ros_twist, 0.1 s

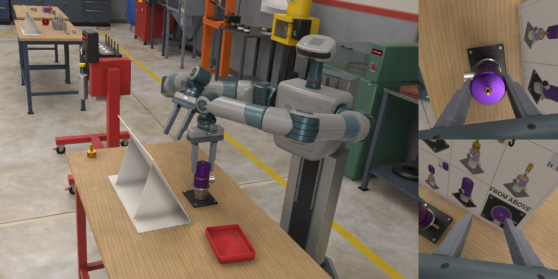R 592 -278 202, 56 3 -83, 6 -100 0, 60. L 601 -89 129, 0 0 -100, 94 -34 0, 57. Base. Camera 1651 908 850, -68 -63 -38, -70 71 8

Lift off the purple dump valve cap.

right_twist: {linear: {x: 0.000, y: 0.000, z: 0.000}, angular: {x: 0.00, y: 0.00, z: 0.00}}
right_gripper: {position: 0.060}
left_twist: {linear: {x: 0.000, y: 0.000, z: 0.000}, angular: {x: 0.00, y: 0.00, z: 0.00}}
left_gripper: {position: 0.047}
cmd_vel: {linear: {x: 0.000, y: 0.000}, angular: {z: 0.00}}
